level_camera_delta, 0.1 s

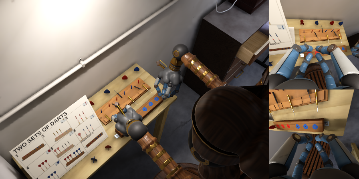R 210 1322 824, -20 92 -33, 98 15 -15, 22, tips 0 -21 179, 20 0 179, 0 20 179, -20 0 179. L -15 1258 645, -22 76 62, 17 -59 79, 22, tips 0 21 179, 20 0 178, 0 -21 179, -20 0 178. Base. Camera 1431, 3 84 54, 100 -3 0

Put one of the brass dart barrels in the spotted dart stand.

R500500500500500500499t500500500i500500500m500500500r500500500 L474522521480496491499t500500500i500500500m500500500r500500500 B500500500
